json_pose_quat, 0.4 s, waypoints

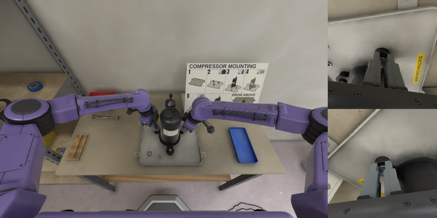R 484 -109 41, 11 22 -97, -89 46 0, 13. L 493 50 42, -8 -22 -97, 95 -32 -1, 13. Base. Head 0 52. Camera 126 0 666, 62 0 -79, 0 -100 0
{"right": {"position": [0.484, -0.109, 0.041], "rotation": [0.105, -0.514, 0.849, 0.064], "gripper": 0.013}, "left": {"position": [0.493, 0.050, 0.042], "rotation": [0.067, 0.807, 0.578, -0.100], "gripper": 0.013}, "base": [0.000, 0.000, 0.000], "head": [-0.001, 0.907]}

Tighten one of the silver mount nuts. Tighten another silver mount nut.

{"right": {"gripper": 0.000}, "left": {"position": [0.491, 0.049, 0.041], "rotation": [0.078, 0.749, 0.651, -0.096], "gripper": 0.000}, "head": [0.002, 0.905]}
